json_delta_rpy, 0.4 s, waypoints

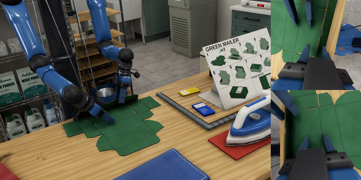R 544 15 931, 0 63 -78, 100 0 1, 49. L 472 111 963, 17 -37 -91, -98 0 -18, 40. Base. Camera 1638 -348 1624, -81 38 -44, 47 87 -11

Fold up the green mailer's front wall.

{"right": {"position": {"x": -2.6, "y": -0.1, "z": -8.1}, "rotation": {"roll": -0.5, "pitch": 0.3, "yaw": 0.2}, "grip": 0.53}, "left": {"position": {"x": 6.8, "y": 0.9, "z": -11.4}, "rotation": {"roll": -0.3, "pitch": 5.8, "yaw": -0.1}, "grip": 0.40}, "base": {"forward": 0.0, "left": 0.1, "turn_left": 0.0}}
